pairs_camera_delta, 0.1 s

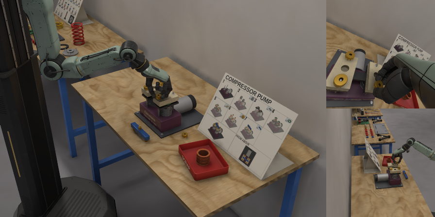R -22 -63 1798, 0 84 54, 99 -8 13, 18, tips 21 37 149, 31 74 150, 8 74 150, -13 51 68. Base. Camera 1103, -1 -84 -54

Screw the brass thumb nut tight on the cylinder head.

position x=+0 y=+1 z=-1 rotation rx=+0.1 ry=+12.5 rz=+7.4 grip=-15 thumb thumb_x=+0 thumb_y=+19 thumb_z=-6 index index_x=-2 index_y=-9 index_z=-3 middle middle_x=-1 middle_y=-11 middle_z=-4 ring ring_x=+0 ring_y=+0 ring_z=+1 | base forward=+0 left=+0 turn_left=+0.0
